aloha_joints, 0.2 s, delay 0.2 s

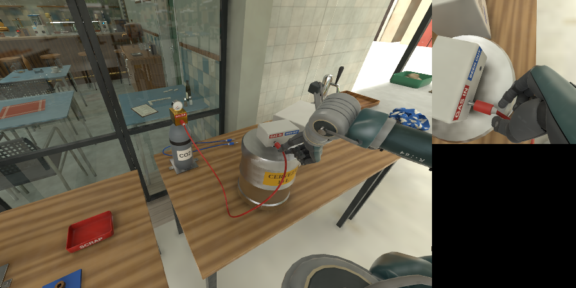R joints 77 129 -71 128 -103 74 -40, 287 -537 314, 69 9 -72, -40 -78 -48, 5, tips 15 32 124, 16 62 126, 6 43 74, -10 40 66, -21 39 60. Torso joints 729. Base. Head -44 36. Camera 113 -67 667, 58 -56 -59, -70 -72 0
[1.346, 2.254, -1.231, 2.231, -1.793, 1.297, -0.707, 0.05, 0.015, 0.032, 0.124, 0.016, 0.062, 0.126, 0.006, 0.043, 0.074, -0.010, 0.040, 0.066, -0.021, 0.039, 0.060, 0.729, 0.000, 0.000, 0.000, -0.770, 0.623]

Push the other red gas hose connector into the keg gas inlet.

[1.346, 2.253, -1.231, 2.228, -1.794, 1.296, -0.708, 0.00, 0.015, 0.040, 0.125, 0.017, 0.053, 0.126, 0.006, 0.043, 0.074, -0.010, 0.040, 0.066, -0.021, 0.039, 0.060, 0.729, 0.000, 0.000, 0.001, -0.769, 0.623]
